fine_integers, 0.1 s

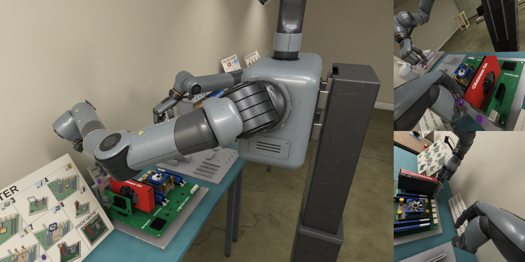R 533 -184 209, 0 0 -100, 74 67 0, 7, tips 16 30 124, 25 63 125, 6 44 74, -13 40 67. L 591 110 153, 0 2 -100, 52 86 2, 21, tips 17 -27 124, 25 -65 125, 6 -65 125, -13 -40 64. Base. Camera -32 741 702, 37 -83 -43, -91 -41 0
53339,-18407,20917,12791,28693,20,730,1639,2962,12361,2493,6285,12495,560,4399,7445,-1312,4039,6662,59066,10988,15296,-8393,-30265,-321,2134,1705,-2738,12379,2517,-6532,12480,560,-6512,12481,-1313,-4001,6449,0,0,0

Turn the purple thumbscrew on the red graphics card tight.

53313,-18520,20897,12793,28690,21,753,1645,2942,12365,2458,6206,12495,560,4400,7456,-1324,4064,6607,58964,10844,15332,-1087,-31436,-194,2044,1696,-2773,12386,2538,-6484,12479,560,-6493,12482,-1327,-4019,6572,3,1,0
